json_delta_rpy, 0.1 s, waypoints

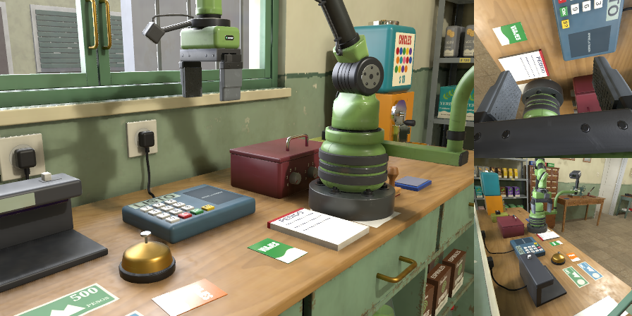R 302 -111 1057, 0 0 -100, -3 -100 0, 87. Camera 801 429 1107, -70 -67 -22, -69 72 0

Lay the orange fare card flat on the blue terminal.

{"arm": {"position": {"x": 60.6, "y": 60.0, "z": -70.4}, "rotation": {"roll": 0.2, "pitch": -0.4, "yaw": 1.9}, "grip": 0.83}}
